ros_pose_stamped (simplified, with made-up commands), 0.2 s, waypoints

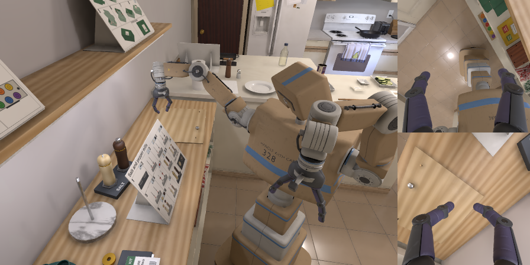R 158 -731 222, 1 1 -100, 96 -30 1, 36, tips 0 -26 146, 0 26 146. L 378 157 343, 0 0 -100, 0 -100 0, 126, tips 0 75 146, 0 -74 147. Base. Camera 912 268 902, -60 -57 -56, -69 73 1
right_pose: {position: {x: 0.1581, y: -0.7314, z: 0.2217}, orientation: {x: 0.805, y: 0.594, z: 0.005, w: 0.000}}
right_gripper: {position: 0.0358}
right_thumb: {thumb_x: 0.0000, thumb_y: -0.0264, thumb_z: 0.1463}
right_index: {index_x: 0.0000, index_y: 0.0259, index_z: 0.1462}
left_pose: {position: {x: 0.3776, y: 0.1571, z: 0.3426}, orientation: {x: -1.000, y: 0.000, z: 0.002, w: 0.001}}
left_gripper: {position: 0.1261}
left_thumb: {thumb_x: 0.0000, thumb_y: 0.0745, thumb_z: 0.1460}
left_index: {index_x: 0.0000, index_y: -0.0741, index_z: 0.1465}
base: {forward: 0.0000, left: 0.0000, turn_left: 0.000}

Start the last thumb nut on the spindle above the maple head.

right_pose: {position: {x: 0.0385, y: -0.7070, z: 0.1417}, orientation: {x: 0.409, y: 0.912, z: 0.002, w: -0.001}}
right_gripper: {position: 0.0359}
right_index: {index_x: 0.0000, index_y: 0.0260, index_z: 0.1461}
left_pose: {position: {x: 0.3779, y: 0.1573, z: 0.3423}, orientation: {x: -1.000, y: 0.000, z: 0.001, w: 0.000}}
base: {forward: 0.0003, left: 0.0003, turn_left: -0.001}
